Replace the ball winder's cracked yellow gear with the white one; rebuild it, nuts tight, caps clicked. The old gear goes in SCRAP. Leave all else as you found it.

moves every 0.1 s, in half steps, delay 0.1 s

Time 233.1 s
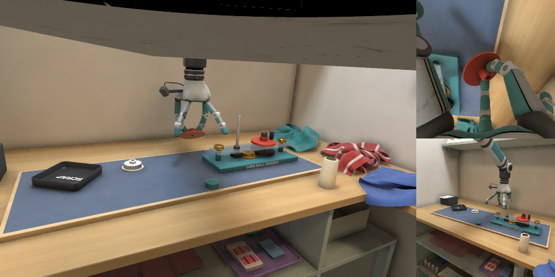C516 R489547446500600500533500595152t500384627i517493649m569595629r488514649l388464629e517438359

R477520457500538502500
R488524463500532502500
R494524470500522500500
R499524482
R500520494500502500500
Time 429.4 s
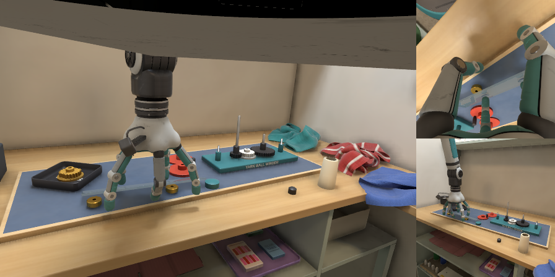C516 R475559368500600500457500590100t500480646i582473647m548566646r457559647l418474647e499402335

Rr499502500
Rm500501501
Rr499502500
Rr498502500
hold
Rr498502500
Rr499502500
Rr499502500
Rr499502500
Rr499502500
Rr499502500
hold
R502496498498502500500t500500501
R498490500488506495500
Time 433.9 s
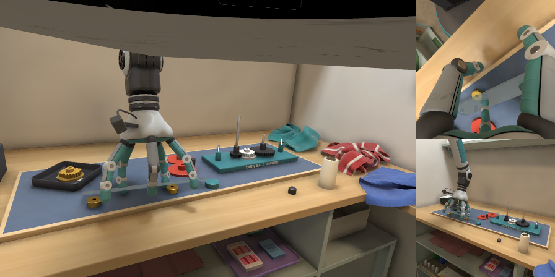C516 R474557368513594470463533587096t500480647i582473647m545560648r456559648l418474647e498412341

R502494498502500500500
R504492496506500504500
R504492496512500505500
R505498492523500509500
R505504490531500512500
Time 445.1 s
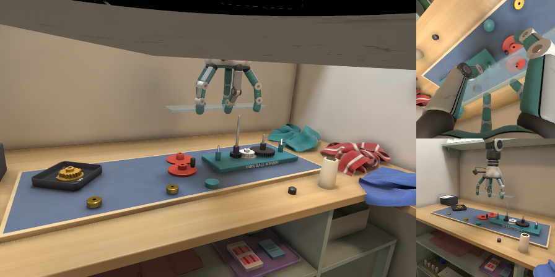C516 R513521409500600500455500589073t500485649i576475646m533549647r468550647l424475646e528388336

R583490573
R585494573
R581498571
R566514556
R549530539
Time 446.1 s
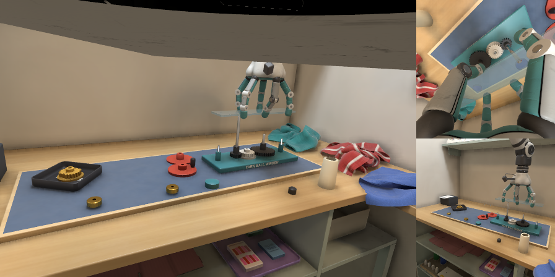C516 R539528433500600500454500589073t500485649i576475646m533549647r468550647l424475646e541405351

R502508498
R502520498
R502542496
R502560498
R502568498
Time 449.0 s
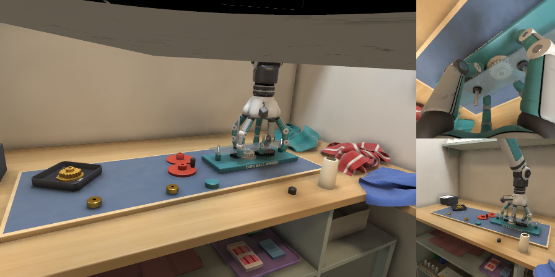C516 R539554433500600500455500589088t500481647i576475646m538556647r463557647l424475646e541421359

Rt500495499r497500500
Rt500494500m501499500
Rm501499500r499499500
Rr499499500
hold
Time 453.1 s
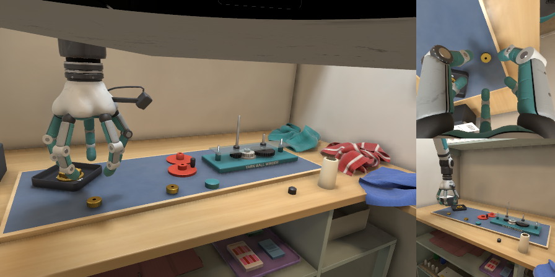C516 R448544364500600500424500435076t500454646i544486647m527537647r473537647l456486647e491398324

R504532498t500508500i492503500m495493500r505493500l508503500
R504562498t500510500i490503500m494491500r506492500l510503500
R504580498t500510500i489503500m493491500r507491500l511503500
R502570498t500511501i489503500m493491500r507490500l511504500
R502544498t500511501i489504500m493491500r507490500l512504500
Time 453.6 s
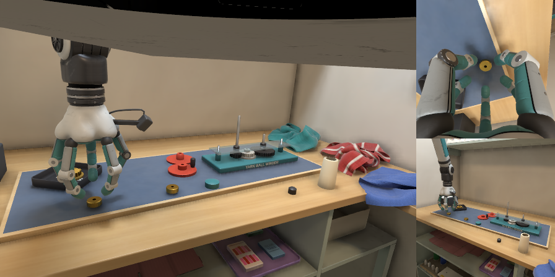C516 R448557364500600500424500435054t500465646i533489647m521528647r479528647l467489647e487406328

R502520498t500511500i489504500m493490500r507490500l512504500
Rt500511499i488504499m493490499r507490499l512504499
Rt500511499i488504499m493490499r507490499l511503499
Rt500509500i494502500m496495500r502497500l506502500
R502496498t500503498i495502497m497496497r504495497l506502497
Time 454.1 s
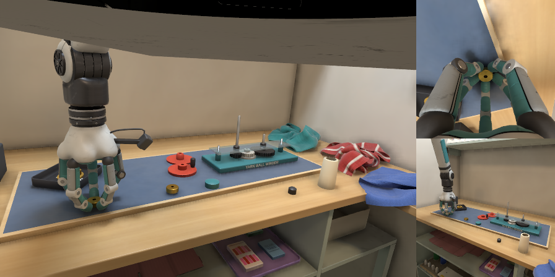C516 R448563364500600500424500435023t500481647i518494648m511515647r488516648l482494648e485411329

R502484498t500507494i488504492m493490492r508489492l513504492
R504466500t500512491i482505488m489484488r512483487l519505487
R517446511500492500500t500513492i482506488m489485489
R532436524500486500500
R551440545500482500500i483507489
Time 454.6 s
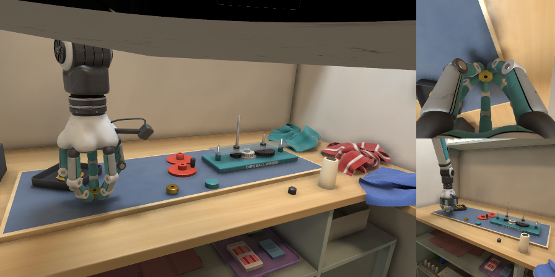C516 R449557365500600500426500433020t500482646i517494647m511514646r489515647l483495647e487406328

R566450562500478500500
R575458569500478500500i483507490
R577464569500478500500
R577464569500478498500
R577464569500478498500
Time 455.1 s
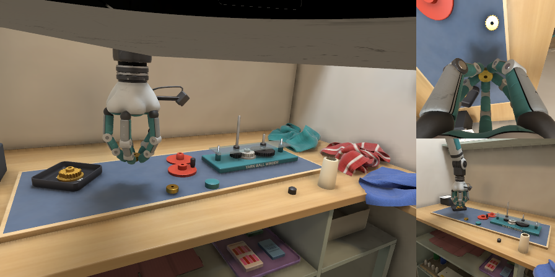C516 R466544381499600500440500420020t500482646i517494646m510514646r489515647l483495647e501398333

R577464569500478500500
R577464571500478500500
R579464571502478500500
R577464569502476500500
R577464569500478500500
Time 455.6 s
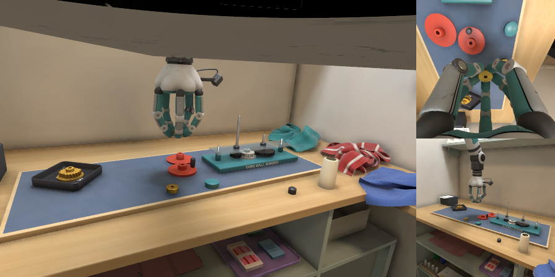C516 R486535400499600500458500409020t500482646i517494646m511514646r489515647l483495647e514395338

R577466569500478498500t500512494i483508490l518504489
R577472569502478498500
R570482564502480500500
R553506547500484500500
R534532528500488500500
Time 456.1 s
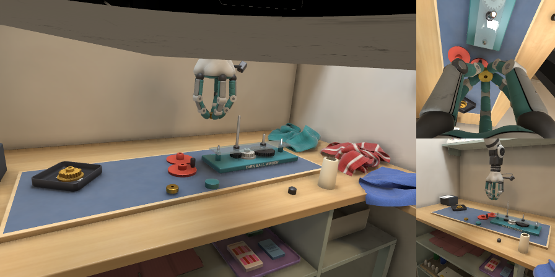C516 R506528419500600500477500403020t500482646i517494646m510514646r489515647l483495646e525398344

R515562511
R504580502502498500500
R502570498
R502546498
R502520498
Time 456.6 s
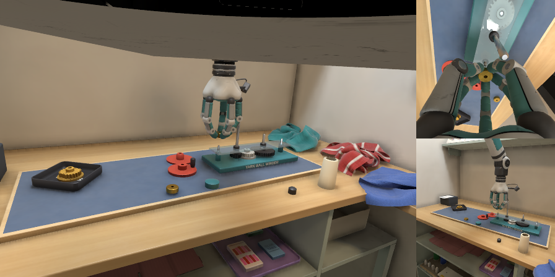C516 R510543423500600500483500401020t500482646i517494646m510514646r489515646l483494646e526409351

hold
hold
R502500498
R502506498
R502514498
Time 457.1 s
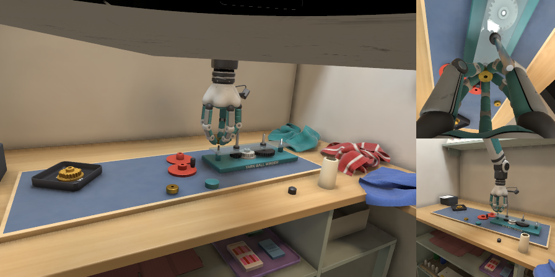C516 R510547423500600500483500402020t500482646i517494646m510514646r489515646l483494646e526411352

R502520498
R502514498
R502504498
hold
Ri483509489m490486490r510484489
R502496498500504500500i484509490m491486491r510484490l517505490
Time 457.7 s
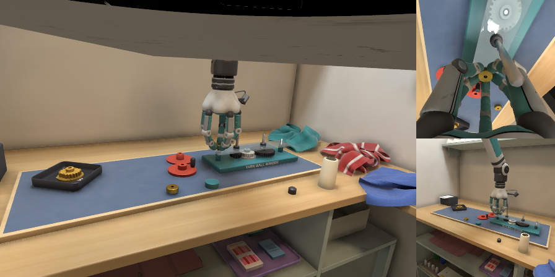C516 R510550423500600500483500402020t500482646i517494647m510514646r489515646l483494646e526414354

R500496498504530494500t500511494i485508491m491487492r509485491l516505491
R500496496509558489500i486508491m492488492r509486491
R498496496511574487500r509487491l515504492
R500498496510590493500t500510494m492489492
R500496498510602501500t500510495i486508492m492489493r508488493
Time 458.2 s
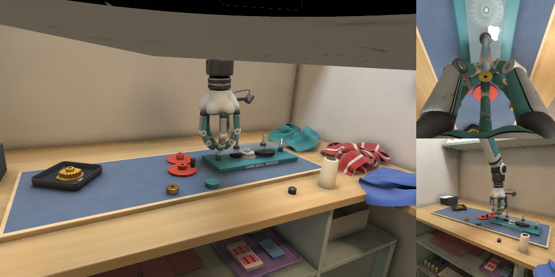C516 R510550423507600504450507414020t500481646i518494647m511514646r489514646l483495647e523413353

R502496498510606503500m492490494l514504493
R502496498508608505500i487508492
R502496498508608505500r508489493l514504492
R502498498508608505500
R502498498510608503500
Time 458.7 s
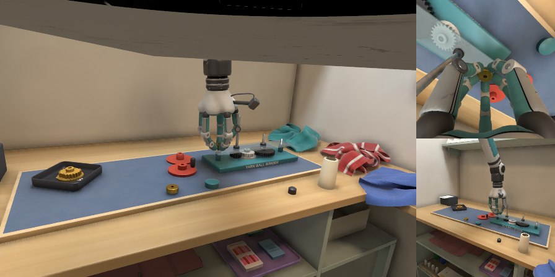C516 R510550423508600504401508493021t500481647i517494647m510514646r488514646l483494647e523413353

R502496498510608503500
R502496498510606505500
R502496498508606505500
R502496498508608505500
R502498498510608505500
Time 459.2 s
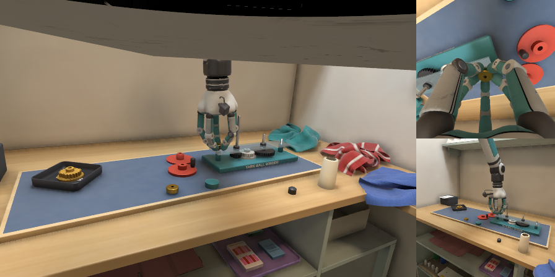C516 R510550423508600504440502580021t500481647i517495646m510515646r488515647l482494647e522413353

R502496498510608503500i489506494m494489494
R502496498510608503500
R502498498510606505500m494489493r509487491l515503491
R502496498510606505500
R502496498508608505500
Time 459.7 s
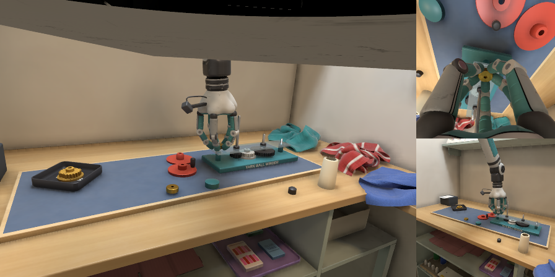C516 R510550423509600505534493594021t500482646i517495646m510515647r488516647l483495647e522413353

R502496498508608505500
R502496498510608505500i488506493m492488492l514503492
R502496498510608503500
R502496498510606503500
R502496498510606503500
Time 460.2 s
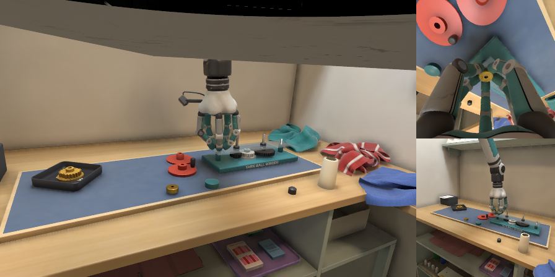C516 R510550423508600504597491522021t500482646i518495646m511515647r489516647l483495646e522413353

R502496498510608505500
R502496498510608505500m491488492l513502494
R502496498510608505500
R502496498508598503500
R502496498504558502500
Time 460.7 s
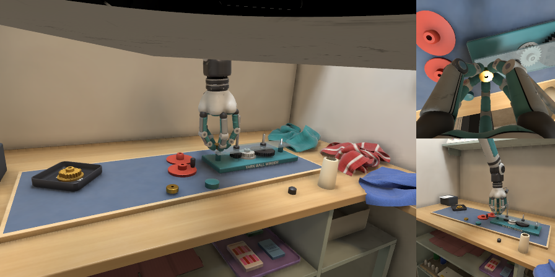C516 R510550423508600505571497430021t500482646i518494647m512515647r489515646l484495646e522413353

R502496498502520500500i487508492m490489492r508488493
hold
hold
R502496498500498500500t500506497i490506495m493492495r505491495l509501496
R500494496500496500500t500502499i497502499m498498499r502497499l503500499
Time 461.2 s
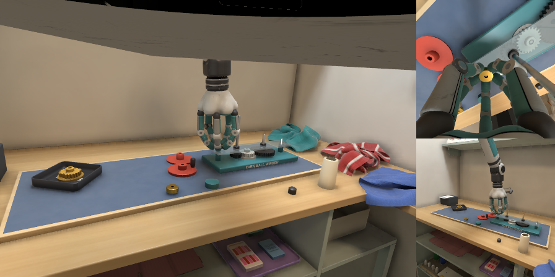C516 R510550423509600504551499414021t500482646i518494647m511515647r489515646l483495646e522413353

R498486496500496500500t500499500i500499500m501500500r500501500l499500500
R496480494500488500500i500500499
R496482494498452498500i500500499m500500499r499501500l499500500
R498490496494416496500t500499500i500500499m500500499r499501500l498499500
R502496498492398495500t500496500i504499500m502503500r497503500l495498500
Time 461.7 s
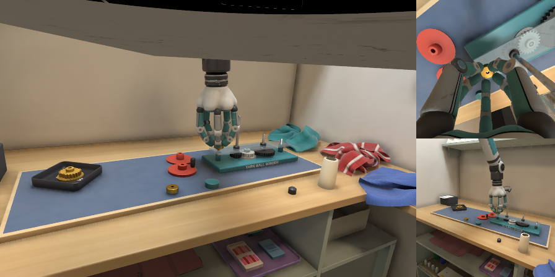C516 R509548422508600505564498424023t500481646i519494647m513516647r489516647l483495646e522411351

R504498498490394495500t500495500i504499500m502504500r497503500l494498500
R504498498490392495500
R502498498492392495500r499502500
R502498498492394497500l499499500
R502498498490394497500m500501500
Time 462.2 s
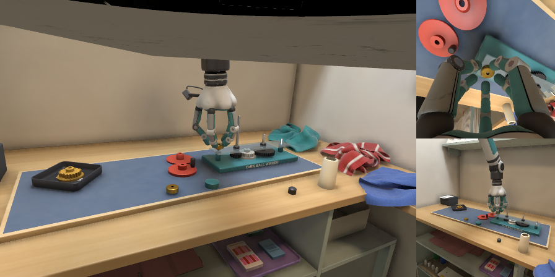C516 R508547422509599505599491511032t500476646i523493647m514519647r486519647l477493646e522411351

R504498498490392495500
R502498498492392495500
R502498498492394497500
R502498498492394497500
R502498498492394495500
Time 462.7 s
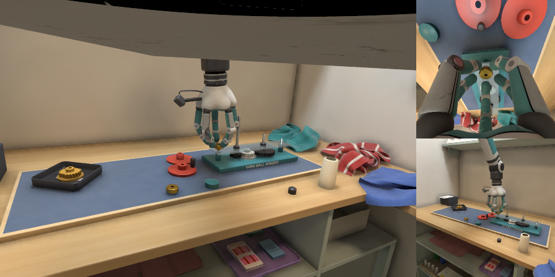C516 R508547422509600505545492589033t500476646i523492647m514520647r486520647l476492646e522411351

R502498500492392495500
R502498500490392495500
R502498498490394495500
R502498498492394495500
R502496498492392497500
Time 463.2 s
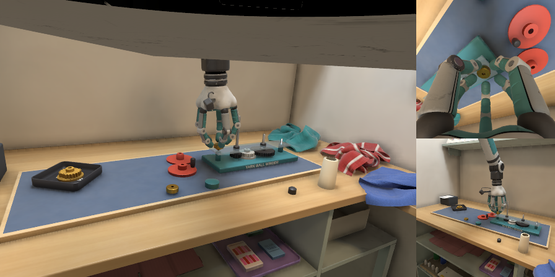C516 R508547422509600504450501587033t500476646i523492647m514520647r486520647l476492646e522411351

R502496498490392497500
R502498498490394495500
R502500498492394495500
R502498498492392495500
R504496498492392497500
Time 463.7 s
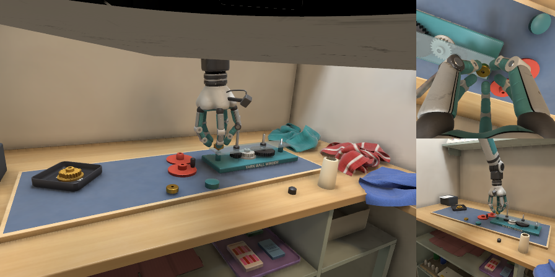C516 R508547422509600504401508506033t500476646i523492647m514520647r486520647l476492646e522411351

R502498498492394497500
R502498498492394495500
R502498498492392495500
R502498498492394495500
R506506500494424496500
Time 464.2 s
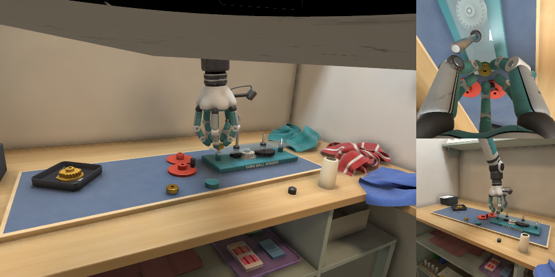C516 R508547422509600505442509419033t500476646i523492647m514520647r486520647l476492646e522411351

R510516501496464498500
R510516501498490500500
hold
hold
hold
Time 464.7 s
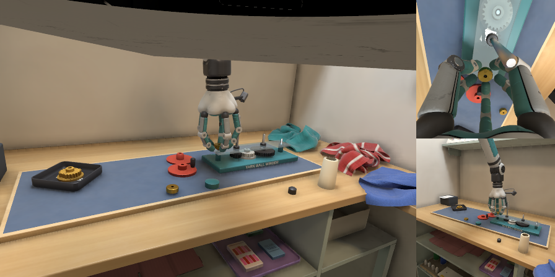C516 R510550423509600504474506404033t500476646i523492647m514520647r486520647l476492646e522413353

R500498500502502500500t500502500i497501500m499498500r501498500l502501500
R500498500502504500500t500505500i495502500m497496500r503496500l504502500
R502498498500504502500i494502500m497496500
R502498498500512502500t500505500i494502499m497496500r503496500l505501500
R502498498504546502500t500499500i499500499m497496500r503496500l505501500
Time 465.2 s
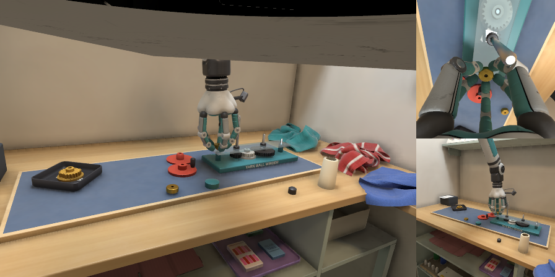C516 R509550423508600504472507404026t500479647i520493648m512517647r488517647l479494647e522413353

R500498498508584503500t500502498i495502497m498497498r502497498l503501498
R500498498508602505500t500506497i490504495m495493495r504493495l507502496
R502498498508606505500t500510495i485506492m492490492r506491493l511503493
R502496498510608505500t500510495l512502493
R502496498510608505500i486504493
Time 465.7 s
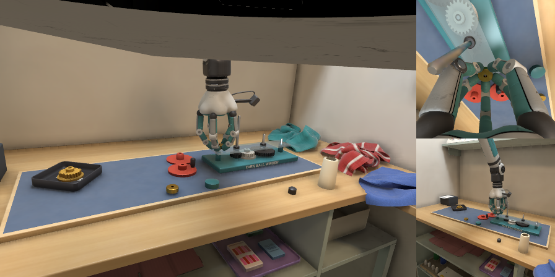C516 R509550423508600504416509447021t500480646i518494647m511514646r490514645l482495646e522413353

R502496498508606505500m493492494l512501494
R502496498508606505500r507493495
R502496498510608505500
R502496498510608505500
R502496498510606505500i487502494l514500493
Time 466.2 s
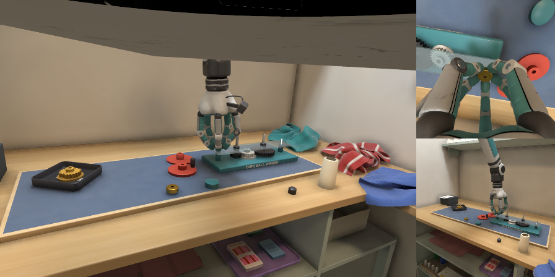C516 R510551423509600504409506542020t500481646i517495646m510514645r489514645l481495646e522413353

R502496498510606505500
R502496498510606505500
R502496498508606505500
R502496498508606505500
R502498496510608505500r509492494
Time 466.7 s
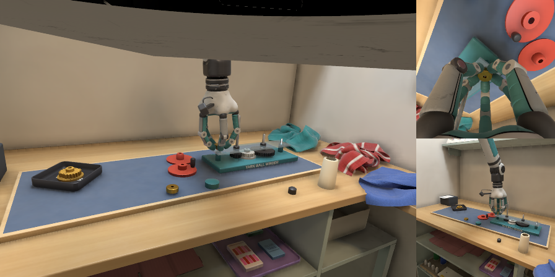C516 R510550423508600504484497599020t500481645i517495646m510514645r489514646l481495646e522413353

R500498496510608503500
R500496496510606503500
R500498498510606505500i487500493r509491493l515499492
R500498498510606505500
R500496498508606505500
